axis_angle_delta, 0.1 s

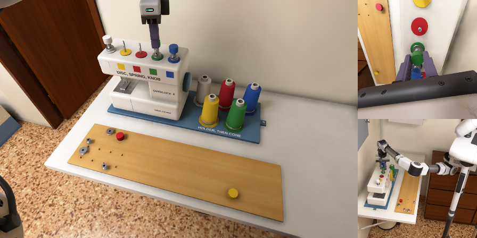R 766 173 289, 0 0 -100, 82 58 0, 25. Base. Camera 342 -194 588, 54 37 -76, 55 -83 -1

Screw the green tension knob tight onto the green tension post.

position: 0.0 0.0 -0.7; rotation: 0.42 -0.17 -0.89 0.1; gripper: 1.8
base: 0.0 0.0 0.0
